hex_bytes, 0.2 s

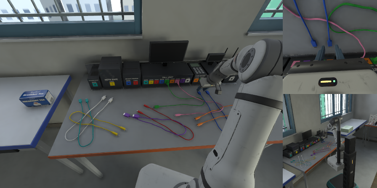R 404 562 587, -4 94 34, -99 0 -12, 33. Base. Head 17 46. Camera 603, 0 72 70, 100 0 0

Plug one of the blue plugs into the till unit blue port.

8498008C5800800800B2C800800800800800
